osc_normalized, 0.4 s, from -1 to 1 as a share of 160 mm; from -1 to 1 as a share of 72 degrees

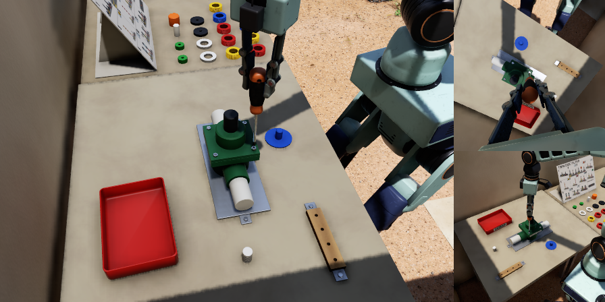R 438 14 278, -1 0 -100, -54 84 0, 32. Base. Camera 726 516 717, -27 -62 -74, -92 40 1

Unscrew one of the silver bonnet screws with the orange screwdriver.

[0.001, 0.000, -0.018, 0.001, -0.001, -0.002, 0.65, 0.000, 0.000, 0.000]
